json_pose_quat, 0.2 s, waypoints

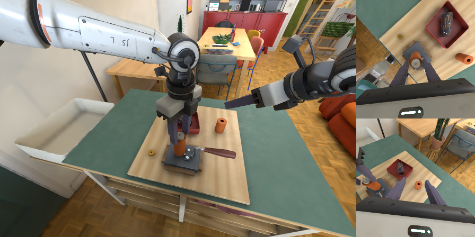R 520 -182 240, 62 33 -71, 48 -88 0, 66. L 427 11 164, 0 0 -100, 78 -62 0, 50. Base. Camera 152 4 505, 72 3 -69, 5 -100 0
{"right": {"position": [0.520, -0.182, 0.240], "rotation": [0.092, -0.896, -0.229, -0.369], "gripper": 0.066}, "left": {"position": [0.427, 0.011, 0.164], "rotation": [0.000, 0.900, 0.435, -0.001], "gripper": 0.050}, "base": [0.000, 0.000, 0.000]}

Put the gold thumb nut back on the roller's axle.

{"left": {"position": [0.428, 0.012, 0.183], "rotation": [0.000, 0.900, 0.435, 0.000], "gripper": 0.053}}
